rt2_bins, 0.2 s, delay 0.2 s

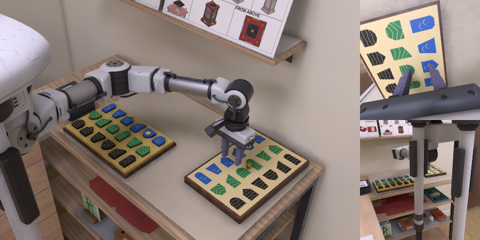R 677 -361 876, -1 0 -100, 24 97 0, 40. Base. Camera -192 -720 1722, 68 42 -61, 53 -85 1

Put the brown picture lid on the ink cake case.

0 132 120 127 128 128 127 162 128 128 128
